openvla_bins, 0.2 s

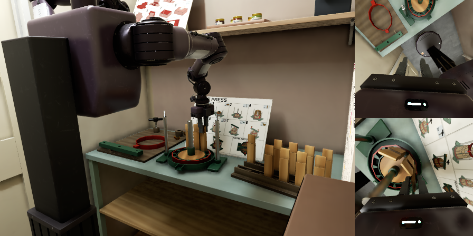R 127 59 1219, 6 97 23, 84 -17 52, 20. L -219 -224 1044, 6 97 23, 31 21 -93, 34. Base. Camera 495, -5 -97 -23

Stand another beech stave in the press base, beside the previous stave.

129 128 127 128 128 128 46 128 128 128 128 128 128 79 128 128 128
